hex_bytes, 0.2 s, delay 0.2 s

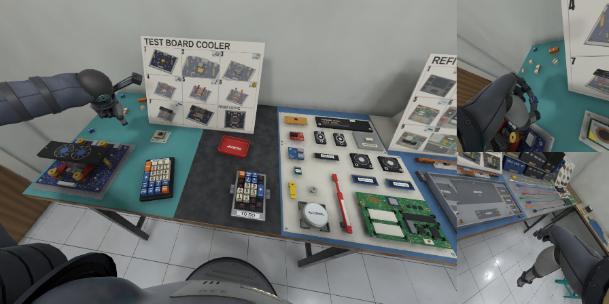R 701 328 -127, 0 100 0, 92 0 39, 96, tips 15 -12 123, 21 106 124, 4 106 125, -13 107 122, -28 104 102. L -379 425 477, -1 100 1, 65 1 -76, 5, tips 18 -32 106, 18 -60 108, 7 -45 64, -10 -42 58, -22 -41 52. Base. Camera 1335, 0 78 62, 100 0 0

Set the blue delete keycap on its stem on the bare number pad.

8008008008008008000008008008008008008008008008008008008008008008009E69FD7F67F8810B3AFFF800800800800800800800800800800800800800800800800800800
